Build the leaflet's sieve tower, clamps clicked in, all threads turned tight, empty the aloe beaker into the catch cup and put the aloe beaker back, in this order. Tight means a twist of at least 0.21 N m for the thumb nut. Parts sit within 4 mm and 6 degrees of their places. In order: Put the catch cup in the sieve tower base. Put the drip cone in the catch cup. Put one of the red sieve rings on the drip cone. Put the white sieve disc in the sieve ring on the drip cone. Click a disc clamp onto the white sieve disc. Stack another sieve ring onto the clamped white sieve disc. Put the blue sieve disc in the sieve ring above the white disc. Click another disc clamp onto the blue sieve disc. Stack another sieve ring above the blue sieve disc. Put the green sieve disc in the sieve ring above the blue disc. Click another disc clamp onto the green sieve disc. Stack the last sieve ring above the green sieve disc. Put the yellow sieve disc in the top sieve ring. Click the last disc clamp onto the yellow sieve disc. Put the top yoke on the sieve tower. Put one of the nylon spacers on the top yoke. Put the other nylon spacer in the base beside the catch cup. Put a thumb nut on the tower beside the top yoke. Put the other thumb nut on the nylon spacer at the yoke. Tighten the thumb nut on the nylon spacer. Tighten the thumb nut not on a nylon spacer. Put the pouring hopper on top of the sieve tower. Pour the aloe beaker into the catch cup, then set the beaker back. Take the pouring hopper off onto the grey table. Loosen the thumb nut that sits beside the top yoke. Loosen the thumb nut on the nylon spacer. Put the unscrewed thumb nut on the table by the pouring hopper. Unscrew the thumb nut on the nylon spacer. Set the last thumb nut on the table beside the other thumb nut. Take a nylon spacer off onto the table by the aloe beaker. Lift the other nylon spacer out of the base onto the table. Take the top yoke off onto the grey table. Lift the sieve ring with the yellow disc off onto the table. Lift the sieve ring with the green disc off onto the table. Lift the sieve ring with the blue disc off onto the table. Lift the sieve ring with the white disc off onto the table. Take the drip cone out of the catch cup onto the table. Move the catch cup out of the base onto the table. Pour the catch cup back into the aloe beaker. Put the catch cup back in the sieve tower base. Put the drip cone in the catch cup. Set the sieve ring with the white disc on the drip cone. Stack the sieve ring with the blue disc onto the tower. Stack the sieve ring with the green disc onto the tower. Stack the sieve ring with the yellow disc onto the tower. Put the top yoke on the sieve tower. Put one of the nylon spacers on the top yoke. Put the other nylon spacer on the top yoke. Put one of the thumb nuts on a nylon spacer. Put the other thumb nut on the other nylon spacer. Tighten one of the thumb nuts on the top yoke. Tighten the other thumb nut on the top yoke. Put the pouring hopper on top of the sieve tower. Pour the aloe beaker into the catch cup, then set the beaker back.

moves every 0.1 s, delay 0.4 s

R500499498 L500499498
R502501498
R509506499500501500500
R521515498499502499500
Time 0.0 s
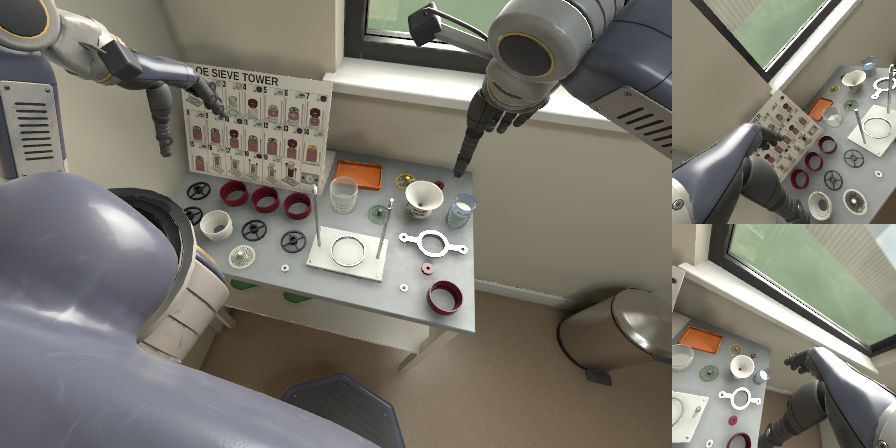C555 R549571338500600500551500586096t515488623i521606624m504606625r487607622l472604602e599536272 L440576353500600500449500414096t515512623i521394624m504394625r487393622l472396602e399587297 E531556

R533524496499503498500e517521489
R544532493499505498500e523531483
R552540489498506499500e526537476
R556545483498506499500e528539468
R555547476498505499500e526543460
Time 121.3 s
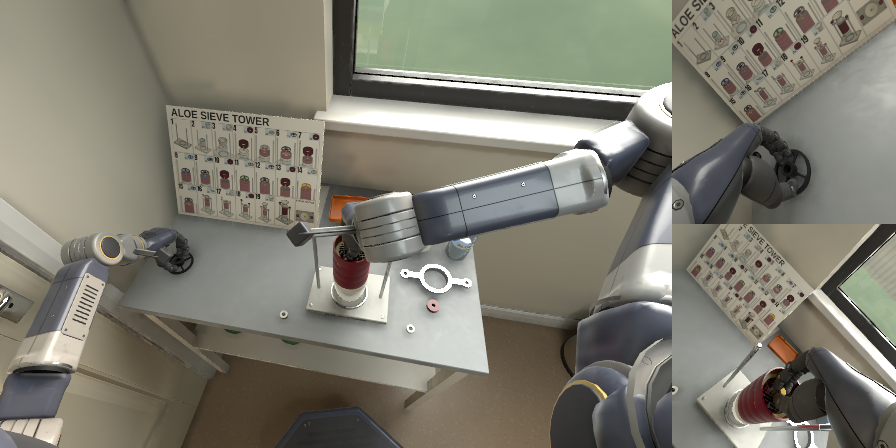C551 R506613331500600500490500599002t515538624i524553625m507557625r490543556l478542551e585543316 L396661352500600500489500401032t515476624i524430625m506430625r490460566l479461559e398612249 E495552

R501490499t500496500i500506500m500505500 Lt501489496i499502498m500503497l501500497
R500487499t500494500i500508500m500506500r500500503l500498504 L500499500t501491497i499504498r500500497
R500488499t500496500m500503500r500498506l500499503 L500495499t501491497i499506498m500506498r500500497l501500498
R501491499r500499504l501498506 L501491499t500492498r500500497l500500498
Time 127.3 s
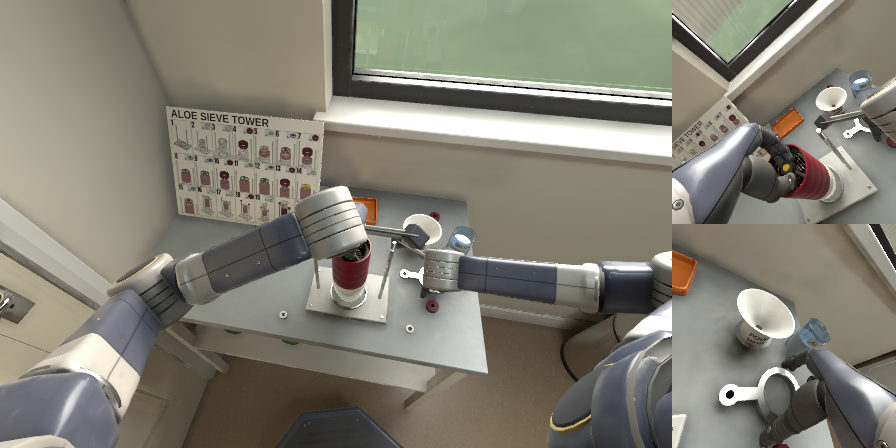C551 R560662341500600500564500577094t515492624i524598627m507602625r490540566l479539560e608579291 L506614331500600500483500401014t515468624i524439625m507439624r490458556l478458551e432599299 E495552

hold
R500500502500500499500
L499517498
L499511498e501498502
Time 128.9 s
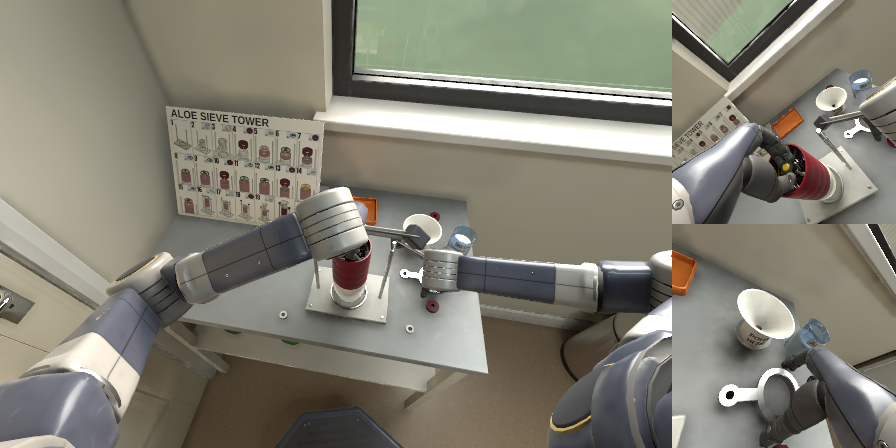C551 R560662341501600500564500577094t515492624i524598627m507602625r490540566l479539560e608579291 L506613331500600500483500401014t515467624i524438625m507439625r490458556l478458551e432598299 E495552

L500499499
hold
hold
hold
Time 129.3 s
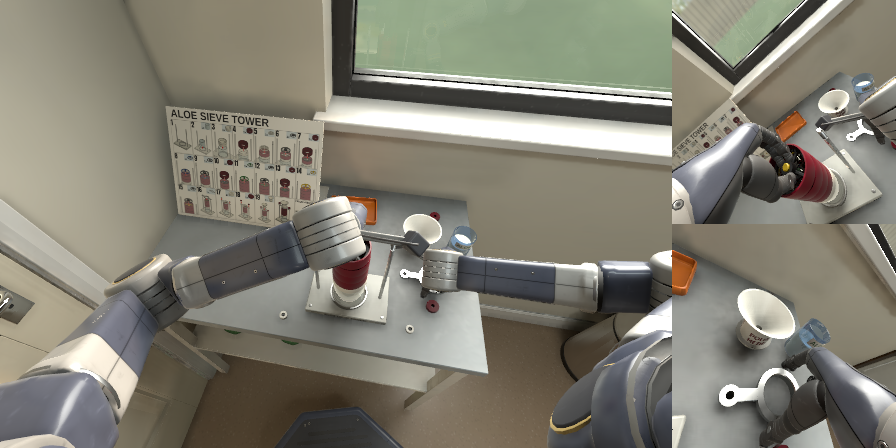C551 R560662341500600500564500577094t515492624i524598627m507602625r490540566l479539560e608579291 L505612330501600505484505401014t515467624i524438625m507438625r490458556l478458551e431599299 E495552

Rt500508500i500498499m500492500 L499501499t500495499i499503499m500503499
R499500499t500512500i500494499m500488500 L499502499t501500500i500501500m500501500
Rt500511500m500488500 Lt500501500i500498500m500498500
Rt500503500m500495500 L499499499t500503500i500497500m500497500
Rt500501500i500507499m499500500 L499496498i500497500
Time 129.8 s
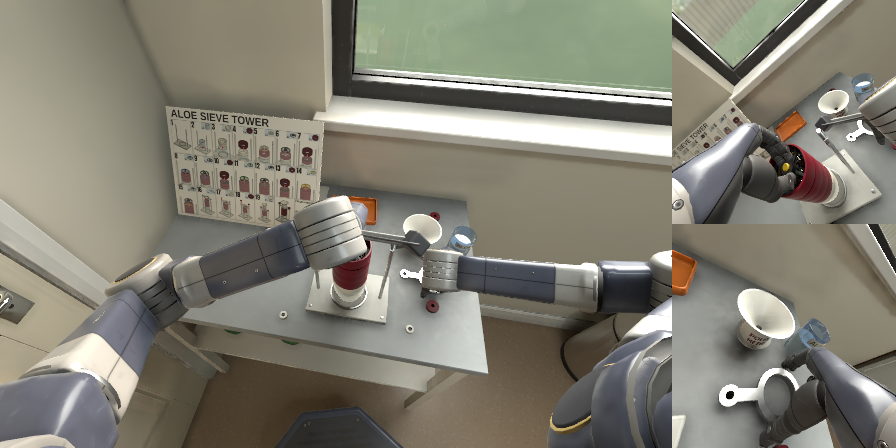C551 R560662341500600500564500577093t515492624i524598627m507602625r490540566l479539560e608579291 L506613330501600504483505401014t515467624i524438625m507438625r490458556l478458551e431599299 E495552

Rt500506501i500505501m500498500r500500499l500500499 L499492498
R500498499t501512501i500501501m500496500r500500497l501500497e500497502 L499483498m500499500r500501502l500501501
R499494499t500512501i500496501m500494500e501495502 L497475497500501500500t500501500r500500504l501502503
R497482500t500510500r500500497e502490503 L489477490500503500500r500501503l501502506
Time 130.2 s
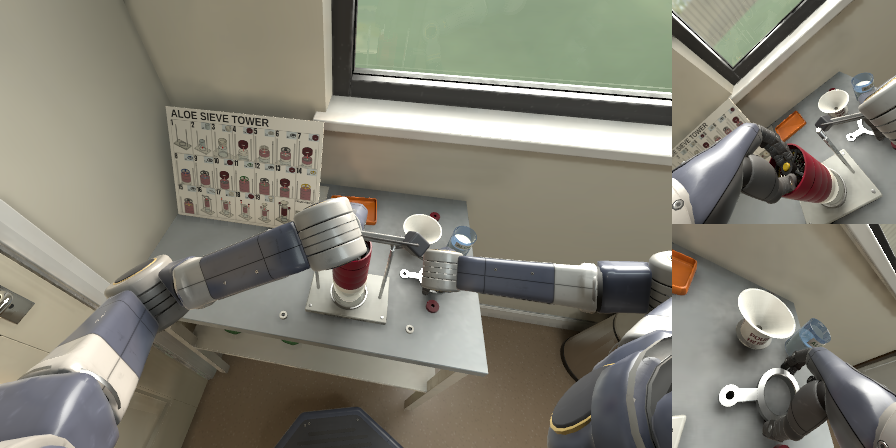C551 R560662341501600500564500577076t515501624i524593626m507592625r490540566l479539560e608579291 L506613331501600504484504401019t515470624i524436625m507436625r490458556l478458551e431599299 E495552

R493469500t499508500m500492499r500500497l501500497e503486504 L480485481499505500500r500501506l500500504
R485458501m500491499e499483510 L468498473499506500500l500501502
R478452503r500500497e494484515 L461511470499507501500r500501505l500500502
R474450504m500492500r500500497l500500498e491485518 L460523478498508501500r500500502
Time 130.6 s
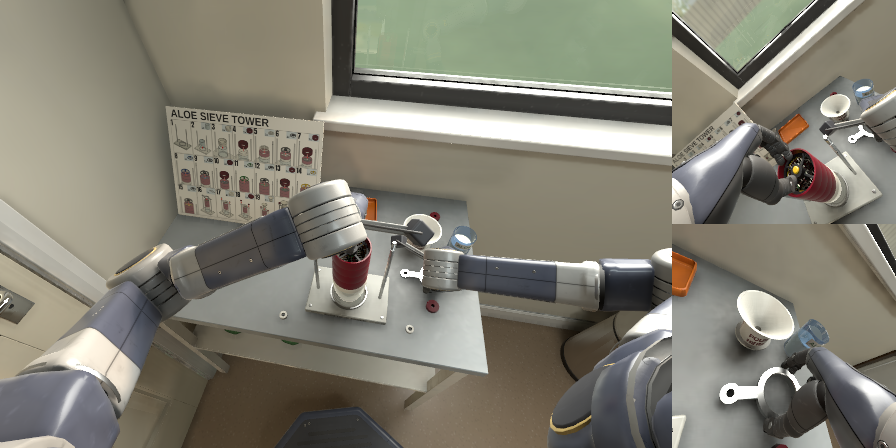C551 R560661341500600500564500577074t515505625i524595627m506594626r490540563l479539557e608578291 L505605329501600505482505402021t515471624i524435625m507435625r490458559l478460553e432596301 E495552

R473452504e487484521 L464531488498507501500r500500502e458525452
R472453504e483483523 L470536497499507501500l501500502e463523447
R471453504r500501498l500501498e480484523 L474537503499507501500e470519446
R471454503e478481523 L475538507499506500500e476514448
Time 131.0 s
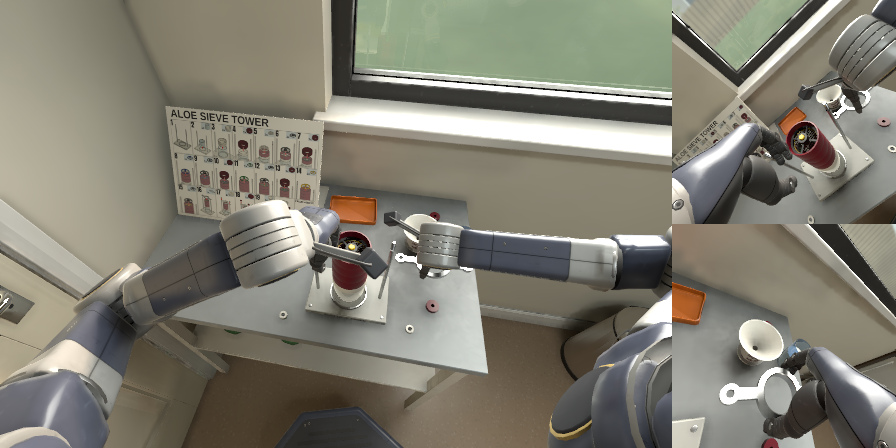C551 R553642343500600500564500577074t515504625i524595627m506593625r490540560l480539554e607572295 L491606319500600503473503404022t515472624i524435625m507435625r490460564l478460557e422600295 E495552

R470455503e475465524 L476537509499505500500l500501501e480508454
R467456501r499501499l500501499e471449523 L481529507499503500500
R464459498e466444519 L487519504500501500500
R461468490e461448515 L493509502
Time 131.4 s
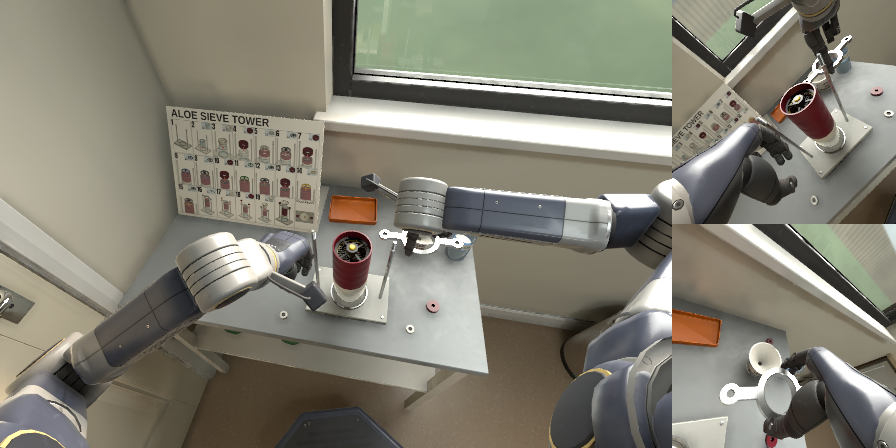C551 R541621344500600500564500577074t515504625i524595627m506593625r491541558l479540552e600565305 L479622318500600501463501407022t515472624i524435625m507435625r490460566l479460559e406610273 E495552

R458477482r500502499l500501500e456456512 L498502500
R459490474e456476512
R462499472e459490511
R472503477e467489506
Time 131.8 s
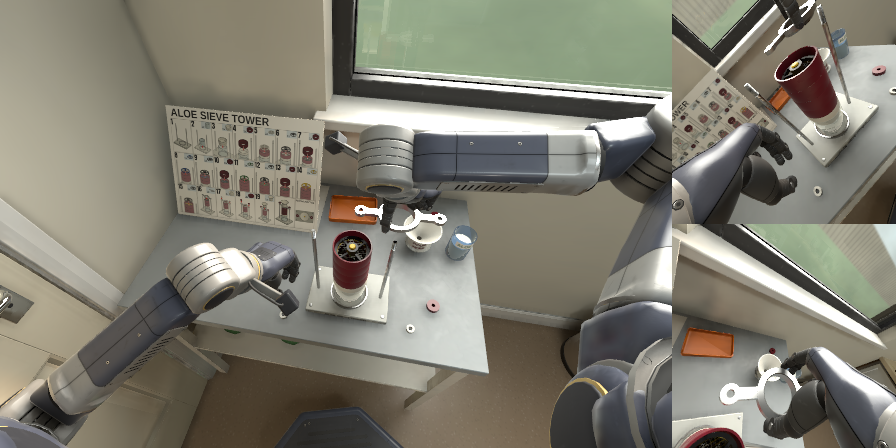C551 R526603344501600500564499577074t515504625i524595627m506593625r490542557l478541551e588545314 L472633321500600500459500409022t515472624i524435625m507435625r490460566l478461560e400612258 E495552

R483503485e478491502
R493501492
hold
R501499499500499501500
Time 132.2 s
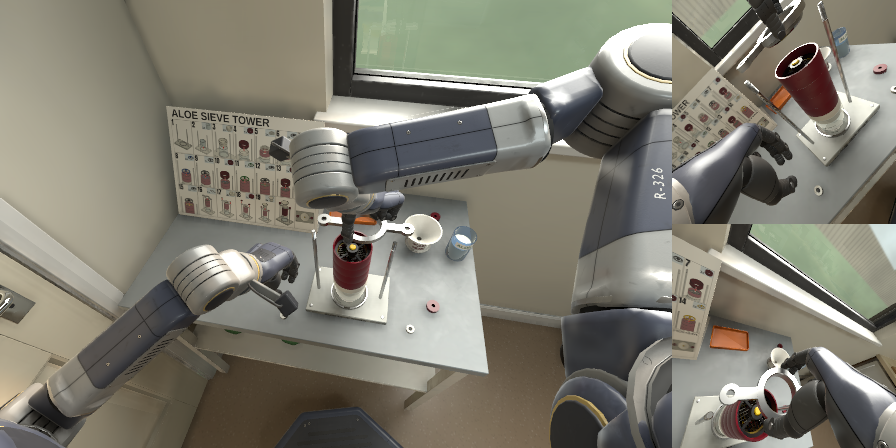C551 R509600334501600500564499577074t515504625i524595627m506593625r490543556l478542551e568533319 L471634321500600500459500409022t515472624i524435625m507435625r490460566l478461560e400612257 E495552

hold
hold
hold
R501500499
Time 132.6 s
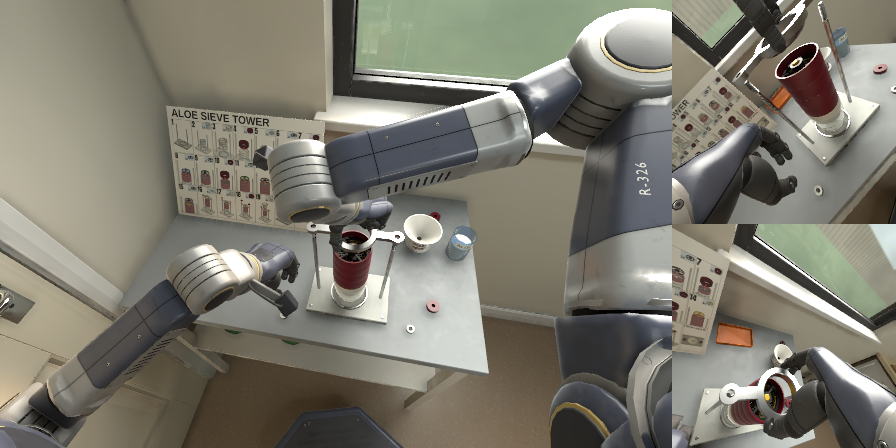C551 R506601331501600500564499577074t515504625i524595627m506593625r490543556l478542551e562530320 L471634321500600500459500409022t515472624i524435625m507435625r490460566l478461560e400612257 E495552

Rt498508500 L501500499
hold
hold
R501499499
hold
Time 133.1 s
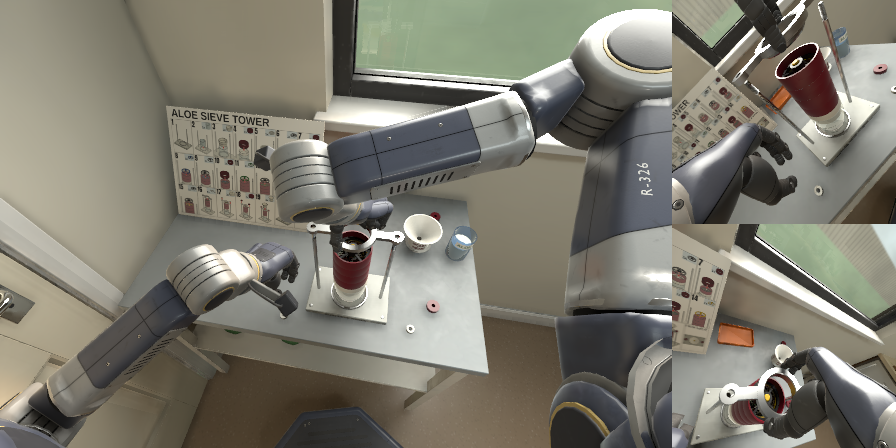C551 R506601331500600500563500578074t515504625i524595627m506593625r490543556l478542551e563531320 L471634321500600500459500409022t515472624i524435625m507435625r490460566l478461560e400612257 E495552

hold
R500501498501501500500
R500503498502501501500
R500507498
R500511498501500500500
R500514499
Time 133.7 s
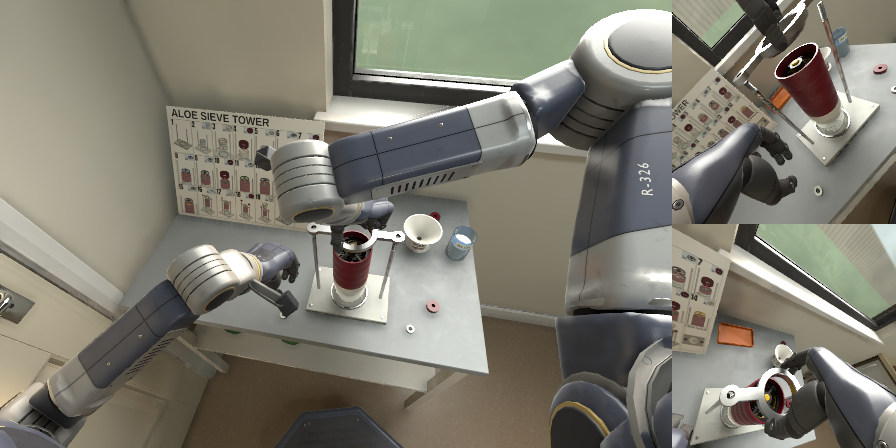C551 R506601331500600500563500578074t514504625i524594627m506593625r490543556l478542551e563531320 L472634321500600500459500409022t515472624i524435625m507435625r490460566l478461560e400612257 E495552

R501516499
R501514499t501509500
R501511498
R501508498
